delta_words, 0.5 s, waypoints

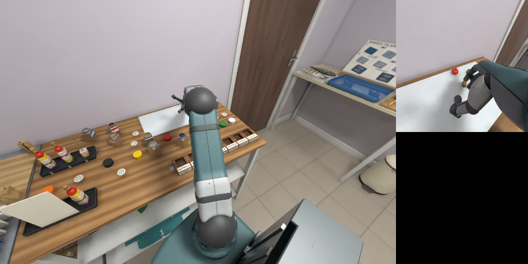R -108 588 836, -50 83 26, 45 -1 89, 28, tips 16 17 106, 16 77 107, 6 44 74. Base. Head -42 44. Camera 1521, 0 69 72, 100 0 0

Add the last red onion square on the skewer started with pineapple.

R right 144 down 34 away 98 tipaway 1 cw 12 tipleft 1 close 1t500500500i500500500m500500500 B500500500
